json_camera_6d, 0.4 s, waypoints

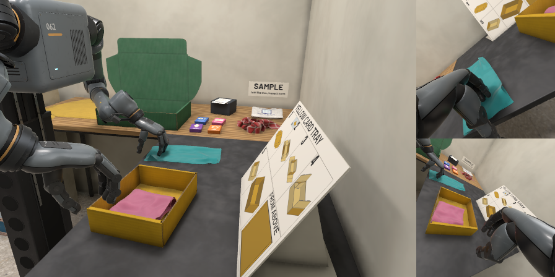R -204 102 485, 15 87 47, 75 -41 52, 34, tips 17 21 123, 26 72 125, 6 71 125, -15 72 121. L -199 50 1070, 7 94 34, -99 3 13, 64, tips 11 20 118, 25 -61 125, 6 -61 125, -14 -60 121. Base. Camera 444, 1 -93 -35
{"right": {"position": [-0.204, 0.102, 0.485], "rotation": [-0.640, -0.273, 0.718, 0.753, -0.409, 0.516], "gripper": 0.034, "thumb": [0.017, 0.021, 0.123], "index": [0.026, 0.072, 0.125], "middle": [0.006, 0.071, 0.125], "ring": [-0.015, 0.072, 0.121]}, "left": {"position": [-0.199, 0.050, 1.070], "rotation": [-0.110, 0.351, -0.930, -0.991, 0.027, 0.128], "gripper": 0.064, "thumb": [0.011, 0.020, 0.118], "index": [0.025, -0.061, 0.125], "middle": [0.006, -0.061, 0.125], "ring": [-0.014, -0.060, 0.121]}, "base": [0.000, 0.000, 0.000]}

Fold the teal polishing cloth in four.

{"right": {"position": [-0.204, 0.102, 0.485], "rotation": [-0.640, -0.273, 0.718, 0.753, -0.409, 0.516], "gripper": 0.034, "thumb": [0.017, 0.021, 0.123], "index": [0.026, 0.072, 0.125], "middle": [0.006, 0.072, 0.125], "ring": [-0.014, 0.072, 0.120]}, "left": {"position": [-0.203, 0.052, 1.071], "rotation": [-0.110, 0.354, -0.929, -0.988, 0.060, 0.140], "gripper": 0.063, "thumb": [0.011, 0.020, 0.119], "index": [0.025, -0.061, 0.125], "middle": [0.006, -0.061, 0.125], "ring": [-0.014, -0.060, 0.121]}, "base": [0.000, 0.000, 0.000]}
